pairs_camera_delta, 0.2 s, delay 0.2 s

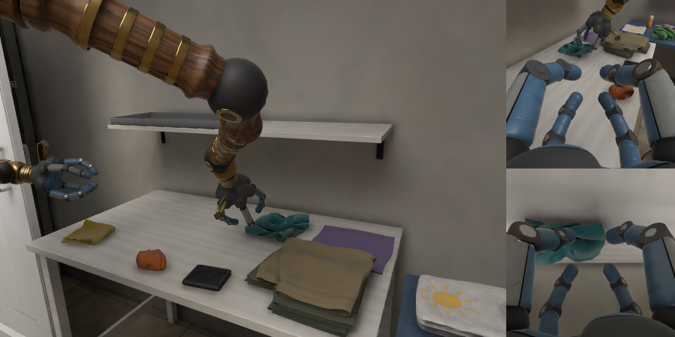R -23 161 1175, 27 68 68, -36 -58 73, 66, tips 0 -43 179, 43 0 179, 0 43 179, -43 0 179. L -544 41 1126, 99 11 3, 8 -52 -85, 44, tips 0 32 179, 32 0 179, 0 -32 179, -31 0 179. Base. Camera 545, -3 -97 -25

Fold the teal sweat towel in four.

R: position x=+1 y=+0 z=+2 rotation rx=-0.1 ry=+0.1 rz=+0.1 grip=+1 thumb thumb_x=+0 thumb_y=-1 thumb_z=+0 index index_x=+0 index_y=+0 index_z=+0 middle middle_x=+0 middle_y=+0 middle_z=+0 ring ring_x=+0 ring_y=+0 ring_z=+0 | L: position x=+4 y=+0 z=-3 rotation rx=+1.3 ry=+0.4 rz=-1.5 grip=+1 thumb thumb_x=+0 thumb_y=+0 thumb_z=+0 index index_x=+0 index_y=+0 index_z=+0 middle middle_x=+0 middle_y=+0 middle_z=+0 ring ring_x=+0 ring_y=+0 ring_z=+0 | base forward=+0 left=+0 turn_left=+0.0
